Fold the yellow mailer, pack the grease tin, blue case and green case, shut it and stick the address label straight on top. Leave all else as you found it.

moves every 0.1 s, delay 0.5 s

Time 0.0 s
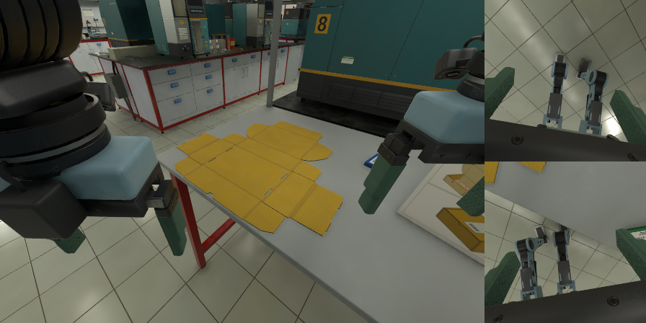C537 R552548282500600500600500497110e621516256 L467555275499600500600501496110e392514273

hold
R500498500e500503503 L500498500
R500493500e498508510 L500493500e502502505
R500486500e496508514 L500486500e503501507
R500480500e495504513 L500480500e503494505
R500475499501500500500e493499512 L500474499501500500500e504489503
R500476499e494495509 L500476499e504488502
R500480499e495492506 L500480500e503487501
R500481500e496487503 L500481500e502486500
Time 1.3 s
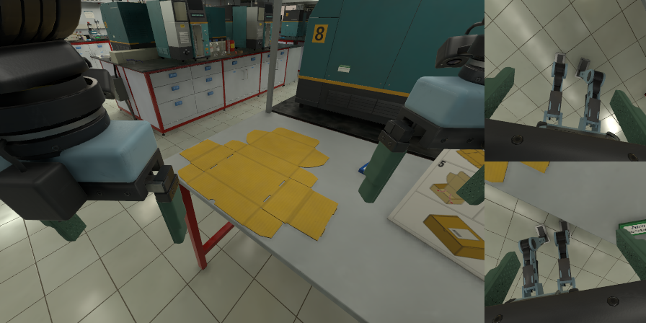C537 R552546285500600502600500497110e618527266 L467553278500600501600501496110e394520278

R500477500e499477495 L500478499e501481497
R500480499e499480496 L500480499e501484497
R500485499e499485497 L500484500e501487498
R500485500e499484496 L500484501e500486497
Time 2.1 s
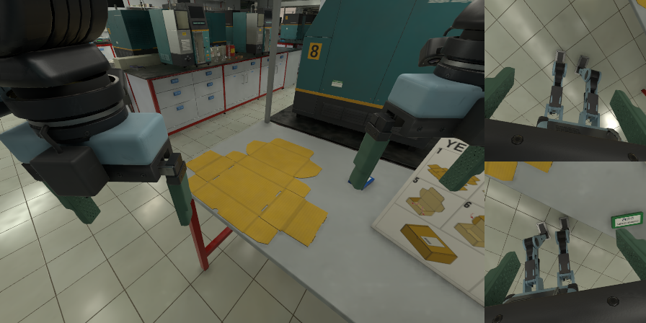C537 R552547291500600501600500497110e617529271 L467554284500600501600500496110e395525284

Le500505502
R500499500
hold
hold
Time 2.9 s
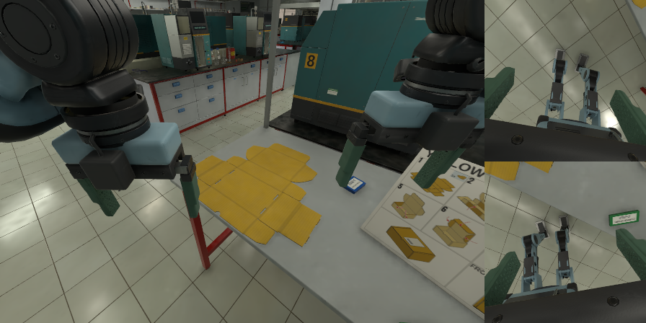C537 R553552298500600500600500497110e617533274 L467559290500600500600500496110e396532288

B504513487
B505516484
B507519481
B508522477
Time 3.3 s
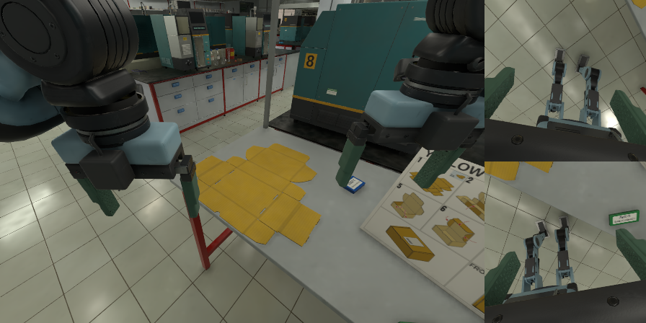C537 R553552298500600501600500497110e617533274 L467559290499600500600501497110e395531288

L499500501 B508525474
B509527472
B510529470
B511531468
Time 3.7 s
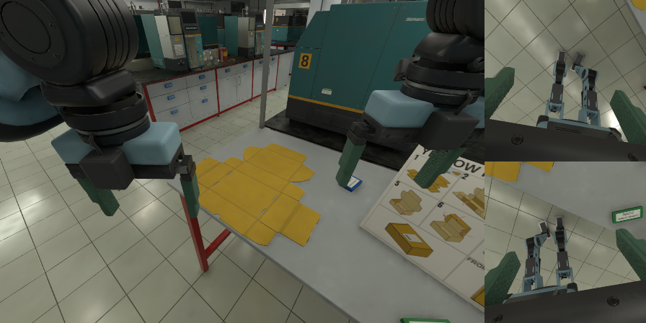C537 R553552298500600501600500497110e617533274 L467559290499600500600501496110e395531288

B512533466
B512535465
B512536463
B513537462
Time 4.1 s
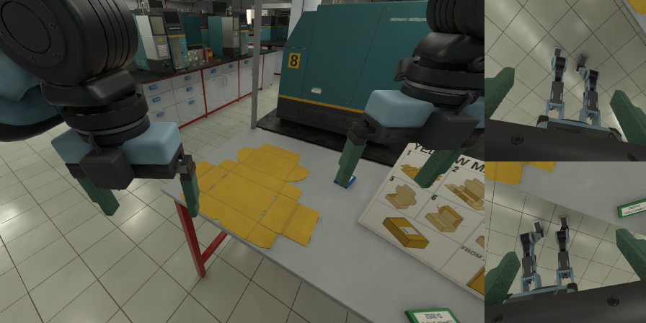C537 R553552298500600501600500497110e617533274 L467559290499600500600501496110e396531288

B514538461
B514539461
B514539460
B513538460
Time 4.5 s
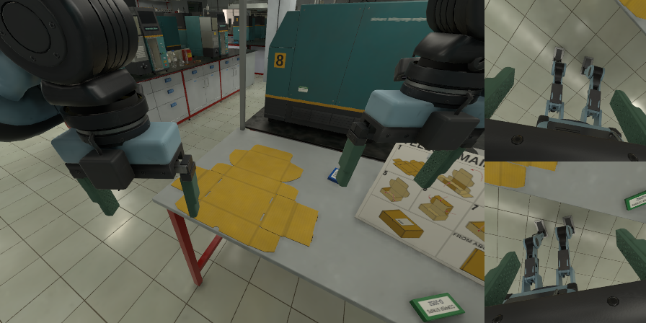C537 R553552298500600501600500497110e617533274 L467559290499600500600501496110e396531288

B513538461
B513537462
R500500500 B513536463
B512535464
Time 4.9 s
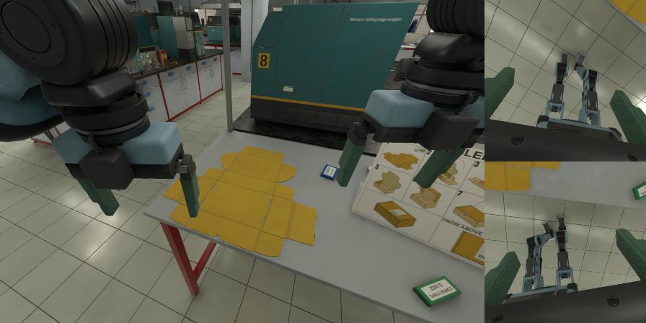C537 R553552298500600501600500497110e617533274 L467559290500600500600500496110e396531288

B512533466
B511531468
B510530470
B509528472
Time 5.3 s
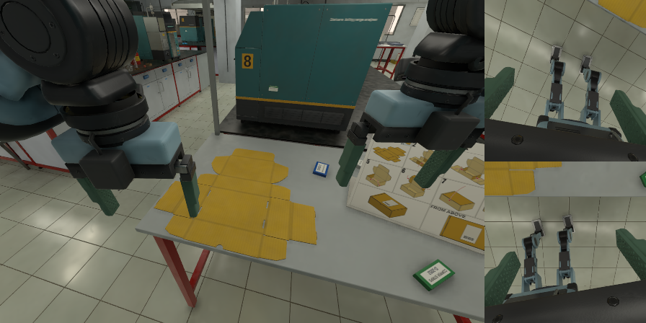C537 R553552298500600501600500497110e617533274 L467559290500600500600500496110e396531288

B508525474
B508522477
B507519480
B505516484
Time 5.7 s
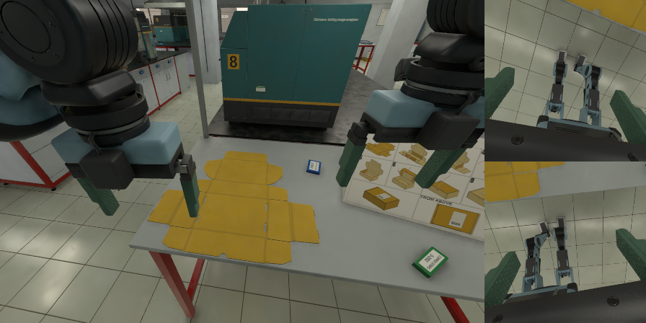C537 R553552298500600501600500497110e617533274 L467559290499600500600500496110e396531288

B504513487
B503510490
B502506493
hold
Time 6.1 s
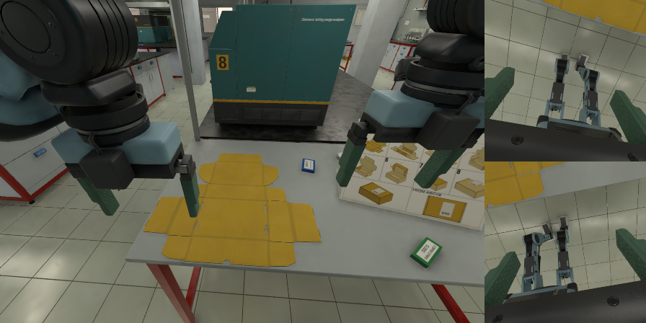C537 R553552298500600501600500497110e617533274 L467559290500600500600500496110e396531288

hold
hold
hold
hold
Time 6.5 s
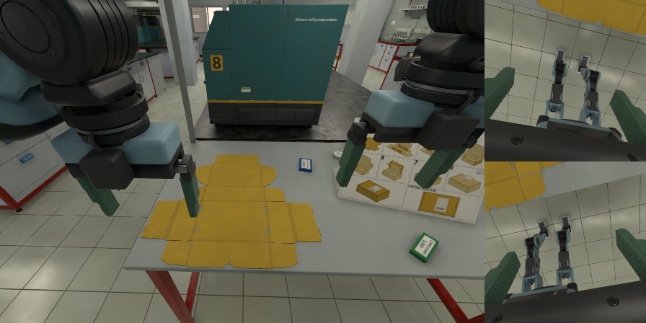C537 R553552298500600501600500497110e618533274 L468559290500600500600500496110e396531288

hold
hold
hold
hold
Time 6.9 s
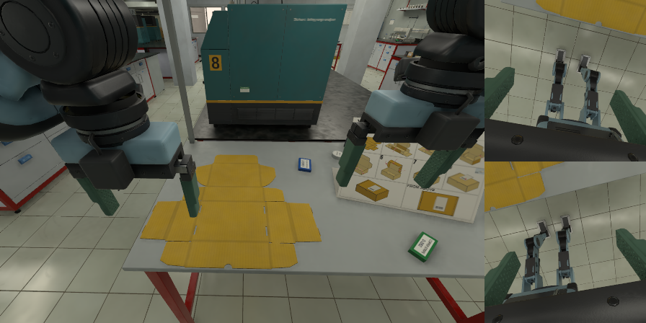C537 R553552298500600501600500497110e617533274 L467559290500600500600500496110e396531288

R498501499499500501500
R495502498498500503500
R492502498497500504500
R490503497496500505500e500500500
R486504495494500507500e501499499
R484503493493501509500e500501500
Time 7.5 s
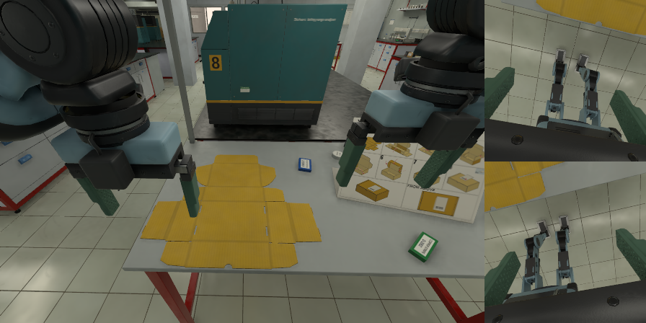C537 R553552298500600500600500497110e617533274 L467559290500600500600500496110e396531288

R481503493491502511500e500504501
R479502492490502512500e500504501
R476501491489503513500e500504501
R473499491487504515500e500504501
